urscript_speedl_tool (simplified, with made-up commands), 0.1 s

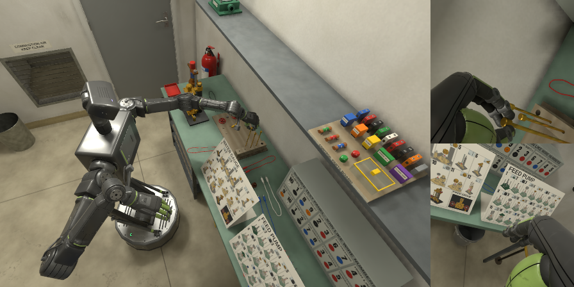R -208 909 340, -1 100 0, 100 1 -6, 96, tips 15 -12 123, 21 106 124, 4 106 125, -13 107 122, -28 104 102. L 259 1013 887, 12 96 23, -99 11 5, 3, tips 16 -37 124, 24 -56 125, 7 -55 125, -11 -42 56, -22 -42 51. Base. Camera 2114, 3 80 60, 100 -4 0

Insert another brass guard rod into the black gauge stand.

right: speedl(in_tool([-0.005, 0.002, 0.002, 0.00, 0.00, 0.00]), a=5)
right: rq_move(0)
right: set_thumb([0.000, 0.000, 0.000])
right: set_index([0.000, 0.000, 0.000])
right: set_middle([0.000, 0.000, 0.000])
right: set_ring([0.000, 0.000, 0.000])
right: set_little([0.000, 0.000, 0.000])
left: speedl(in_tool([-0.059, 0.056, -0.021, -0.02, -0.01, -0.04]), a=5)
left: rq_move(255)
left: set_thumb([0.000, 0.000, 0.000])
left: set_index([0.000, 0.000, 0.000])
left: set_middle([0.000, 0.000, 0.000])
left: set_ring([0.000, 0.000, 0.000])
left: set_little([0.000, 0.000, 0.000])
set_base([0.000, 0.000, 0.00])
